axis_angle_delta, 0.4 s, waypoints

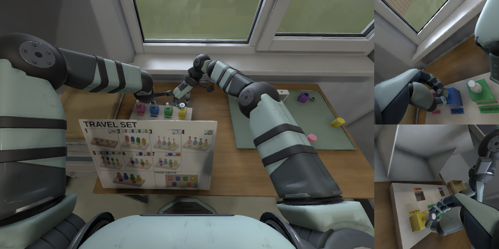R 573 23 864, -1 -2 -100, -40 92 -1, 18, tips 13 23 105, 20 54 106, 5 53 105, -8 37 46. L 587 161 863, 3 -6 -100, -92 -40 -1, 18, tips 13 -23 104, 20 -53 106, 6 -54 106, -8 -36 47. Base. Head 0 57. Camera 126 1 1399, 54 0 -84, 0 -100 0

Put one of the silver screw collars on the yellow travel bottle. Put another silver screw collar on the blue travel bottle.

right position: 0.0 0.0 -0.6; rotation: -0.04 0.05 -1.00 0.5; gripper: 0.3; thumb: 0.1 1.2 -0.3; index: -0.1 -0.7 -0.2; middle: 0.0 -0.5 -0.2; ring: 0.0 0.0 0.0
left position: 0.0 0.1 -0.6; rotation: -0.03 0.03 -1.00 0.5; gripper: 0.3; thumb: 0.1 -1.2 -0.3; index: -0.1 0.6 -0.2; middle: 0.0 0.6 -0.2; ring: 0.0 0.0 0.0
base: 0.0 0.0 0.0
